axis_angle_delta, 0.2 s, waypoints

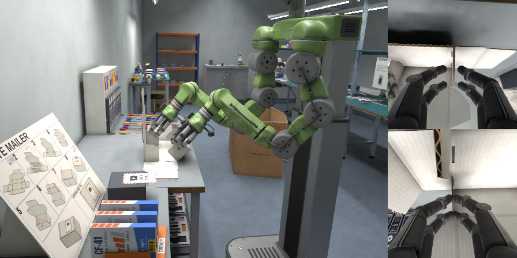R 588 -195 76, 64 -2 -77, 4 100 0, 0, tips 19 -6 146, 18 7 146, -18 5 145, -18 -3 144. L 503 18 87, 69 -3 -72, 4 100 -1, 20, tips 18 17 147, 18 -19 147, -18 -18 147, -18 20 147. Base. Camera 639 1260 478, -16 -95 -26, -99 16 3

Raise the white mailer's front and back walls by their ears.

right position: 0.1 0.0 -1.1; rotation: 0.06 1.00 0.05 1.8; thumb: 0.1 1.9 -1.1; index: -0.1 -2.7 -1.5; middle: 0.0 -2.6 -1.6; ring: 0.0 2.5 -1.4
left position: 0.1 0.0 0.0; gripper: 1.1; thumb: 0.0 -0.6 0.0; index: 0.0 0.5 0.0; middle: 0.0 0.6 0.0; ring: 0.0 -0.5 0.0
base: 0.0 0.0 0.0
